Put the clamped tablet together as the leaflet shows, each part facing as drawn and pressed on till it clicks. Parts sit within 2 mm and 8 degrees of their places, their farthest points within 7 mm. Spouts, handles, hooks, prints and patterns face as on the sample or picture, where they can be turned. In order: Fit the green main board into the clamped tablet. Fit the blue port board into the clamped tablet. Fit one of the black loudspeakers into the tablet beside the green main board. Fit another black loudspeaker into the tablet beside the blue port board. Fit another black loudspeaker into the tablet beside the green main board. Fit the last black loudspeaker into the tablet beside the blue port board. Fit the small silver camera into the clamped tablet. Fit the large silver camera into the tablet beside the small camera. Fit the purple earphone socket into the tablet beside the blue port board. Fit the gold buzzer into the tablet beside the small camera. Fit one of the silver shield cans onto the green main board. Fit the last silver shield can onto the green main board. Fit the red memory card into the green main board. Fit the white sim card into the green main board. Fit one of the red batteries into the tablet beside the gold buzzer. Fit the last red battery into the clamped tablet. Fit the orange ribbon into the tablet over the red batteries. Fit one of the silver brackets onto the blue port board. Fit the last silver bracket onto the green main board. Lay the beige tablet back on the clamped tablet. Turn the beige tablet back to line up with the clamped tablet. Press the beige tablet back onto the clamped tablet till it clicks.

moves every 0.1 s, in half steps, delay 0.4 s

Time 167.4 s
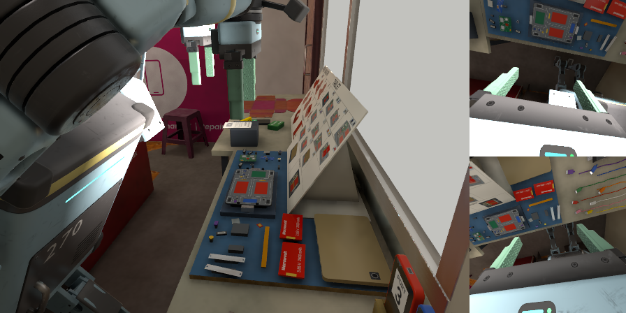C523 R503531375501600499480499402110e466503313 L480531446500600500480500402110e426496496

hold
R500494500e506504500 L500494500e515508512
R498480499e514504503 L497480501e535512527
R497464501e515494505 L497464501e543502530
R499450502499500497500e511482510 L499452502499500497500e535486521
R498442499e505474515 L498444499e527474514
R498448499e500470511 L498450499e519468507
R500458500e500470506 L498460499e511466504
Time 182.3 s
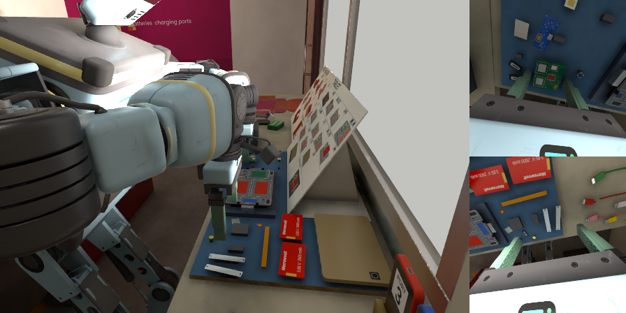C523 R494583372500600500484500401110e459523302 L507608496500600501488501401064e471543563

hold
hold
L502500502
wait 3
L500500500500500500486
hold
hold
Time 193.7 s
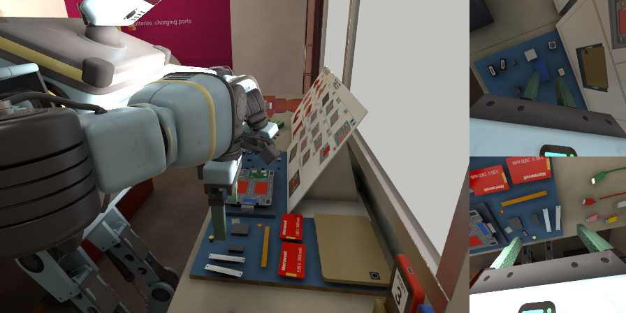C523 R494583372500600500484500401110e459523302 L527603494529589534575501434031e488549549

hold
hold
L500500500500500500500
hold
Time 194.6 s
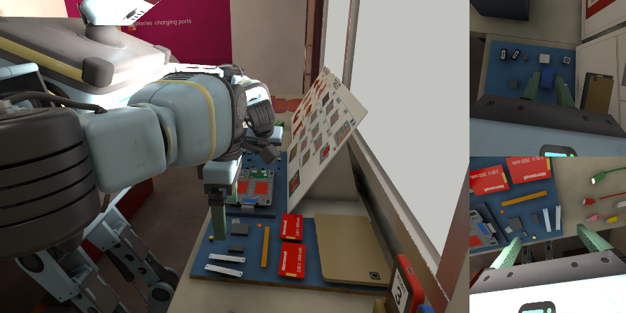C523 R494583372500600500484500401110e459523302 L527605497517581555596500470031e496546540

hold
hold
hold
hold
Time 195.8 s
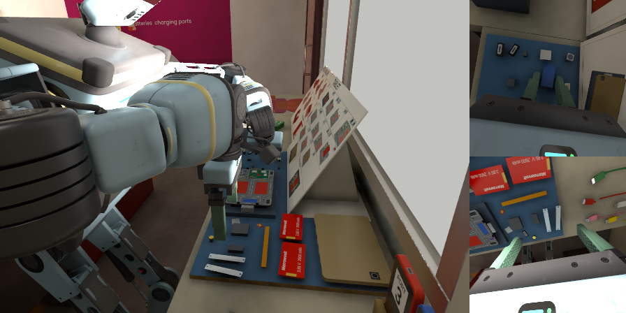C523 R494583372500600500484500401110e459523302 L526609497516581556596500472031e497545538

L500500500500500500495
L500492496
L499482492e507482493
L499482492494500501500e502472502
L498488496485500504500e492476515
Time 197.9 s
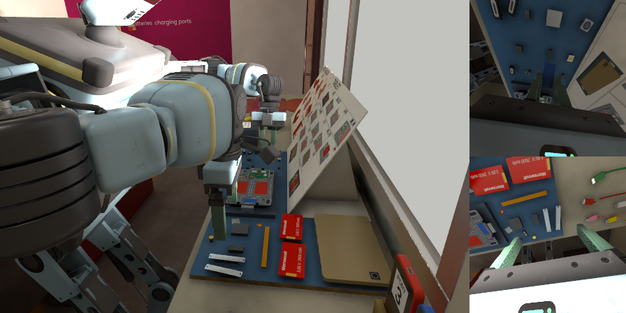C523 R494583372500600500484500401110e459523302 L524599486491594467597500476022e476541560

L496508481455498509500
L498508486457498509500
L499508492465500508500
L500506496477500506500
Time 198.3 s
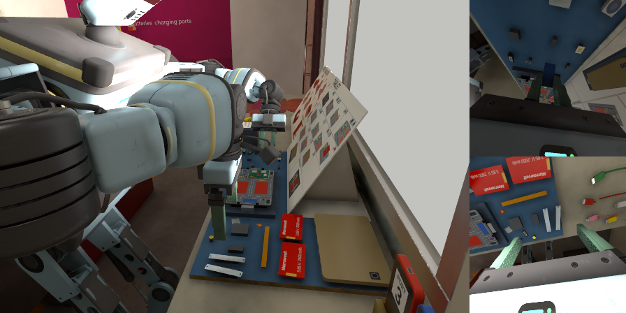C523 R494583372500600500484500401110e459523302 L523599482486580442597500476022e472544563

L498506498488500503500
L498508498
L498508500
L500506500500500500511
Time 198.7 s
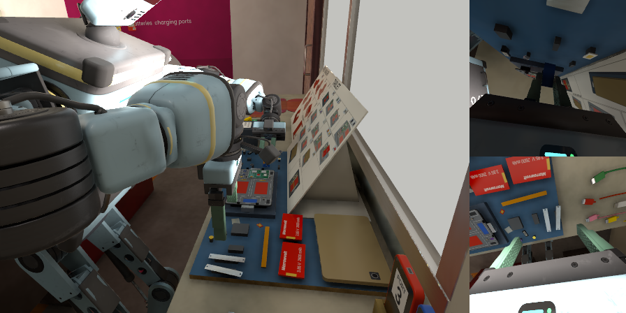C523 R494583372500600500484500401110e459523302 L522601478481553418598500478022e470549563

hold
hold
hold
hold
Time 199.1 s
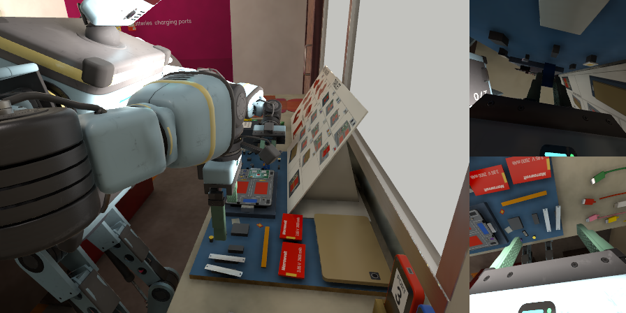C523 R494583372500600500484500401110e459523302 L522602478480548415598500478022e470551562

hold
L500500502510500497500
L500500502521500496500
L500500504531500493500
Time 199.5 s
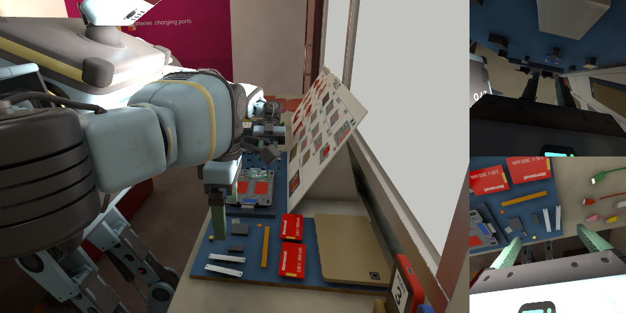C523 R494583372500600500484500401110e459523302 L522603478480548415598500478033e470551562

L501504508541500491500
L503504510547500489500
L501506510547500489500e519474492
L501506508547498491500e526478487
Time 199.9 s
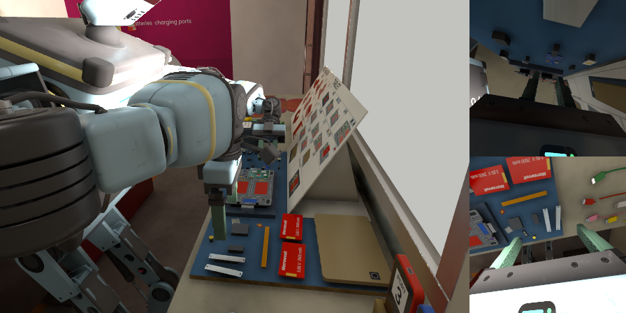C523 R494583372500600500484500401110e459523302 L522603478481557420598501478033e470550563

L503508508549498491500e530484483
L501510508549500489500e535488478
L501508506547500489500
L502508504547500489500
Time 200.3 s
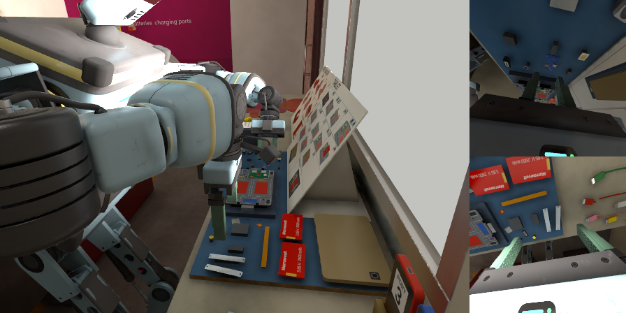C523 R494583372500600500484500401110e459523302 L522604480487582445598500478033e473545562

L502508504545500491500
L502506502535498494500
L500504500521498496500
L500500500510500497500
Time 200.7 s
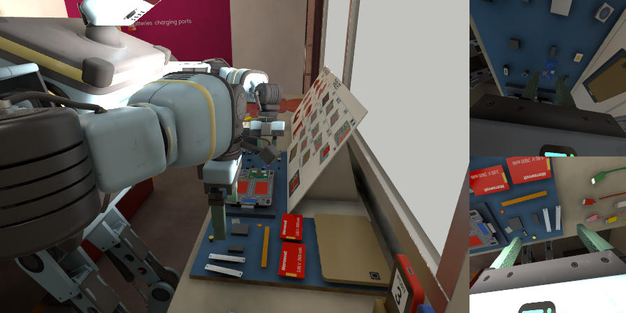C523 R494583372500600500484500401110e459523302 L523606482495597478598500479033e480542557

L500500502
hold
hold
L500514500
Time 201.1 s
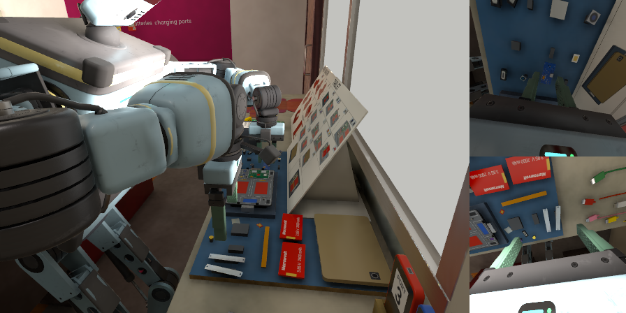C523 R494583371500600500484500401110e459523302 L523607482500600499598500480033e488541551

L500526500500496500500
L500524498
L500514498
hold
hold
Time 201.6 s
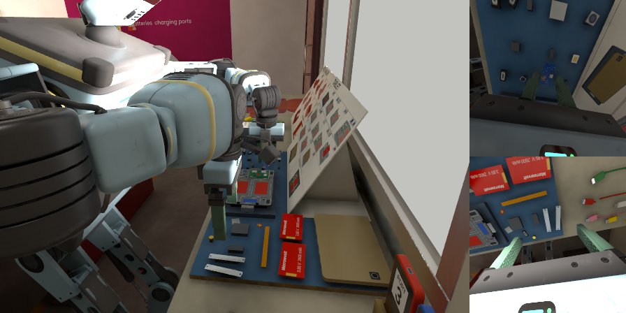C523 R494583372500600500484500401110e459523302 L523608482500600501598500479033e488542550

L500504500498500502486
hold
L498504502500500500500
L498504502
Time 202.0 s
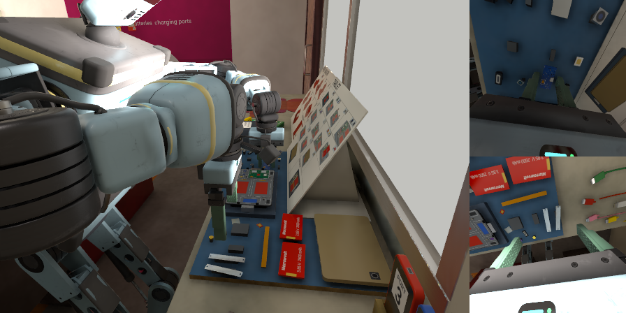C523 R494583372500600500484500401110e459523302 L523611482500600501598500481033e488543549

L498496502
L498484502
L499468494500506500500
L496462483500518500500
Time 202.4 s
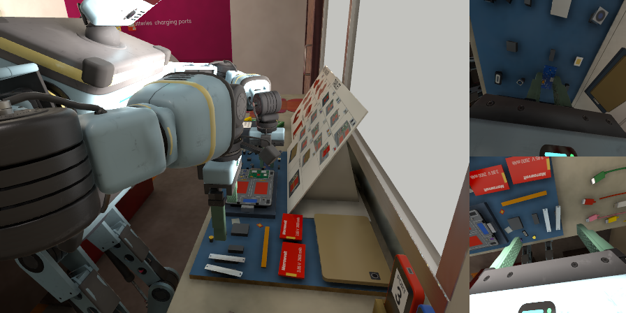C523 R494583372500600500484500401110e459523302 L524611482500600500598500481023e488543550

L489460456500536500500e525478475
L479460421500556500500
L471466396502568500500
L470474386500570500500
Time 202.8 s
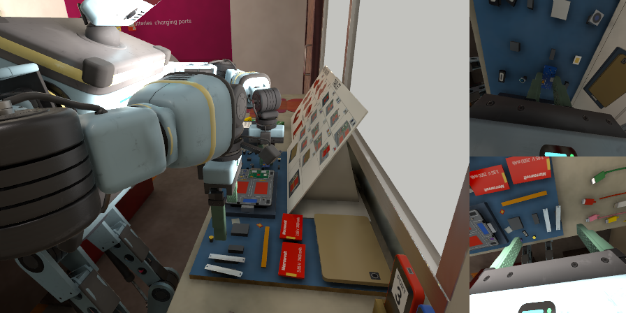C523 R494583372500600500484500401110e459523302 L523607482500600501598500479023e488542550

L468484386500570500500
L468490386500570500500
L468496386498570500500e542496396
L469500384498570502500
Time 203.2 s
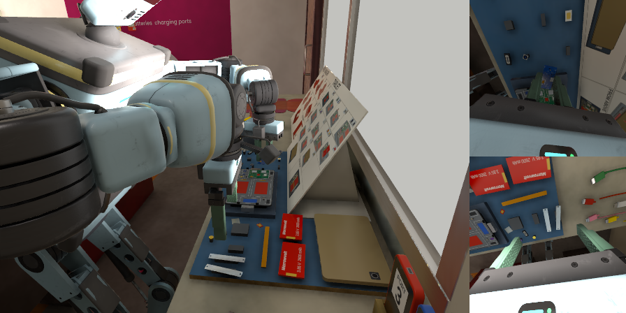C523 R494583372500600500484500401110e459523302 L519599467500600501583500444023e497539540

L472508392500570500500
L473516402500570500500
L480522427498560500500
L489522458498542500500
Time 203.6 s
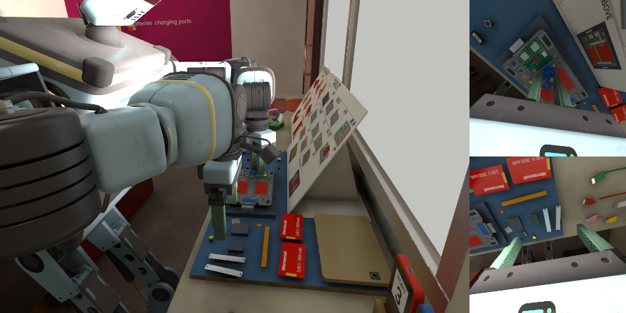C523 R494583372500600500484500401110e459523302 L512597442500600501543501409023e507538518

L496518481500522500500
L499508494500508500500
hold
hold
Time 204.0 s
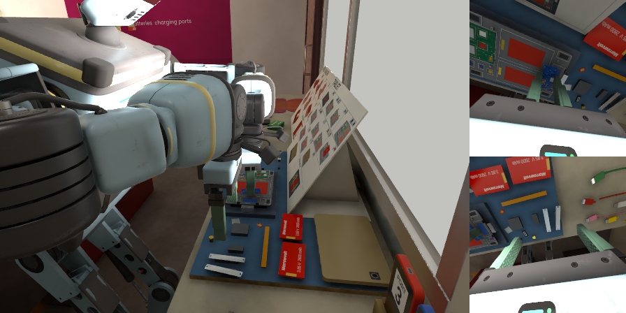C523 R494583371500600500484500401110e459523302 L506600421500600501493501400023e511540497

hold
L502506502
L502512502
hold
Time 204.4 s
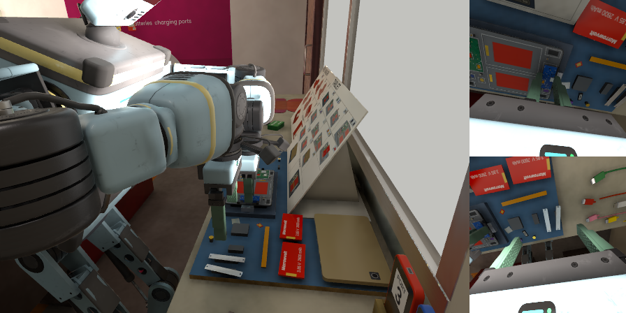C523 R494583372500600500484500401110e459523302 L506602418500600501483501401023e511541495

L500504500500500500510
L500502500500500500504
L500500500
L500494500
L502488500
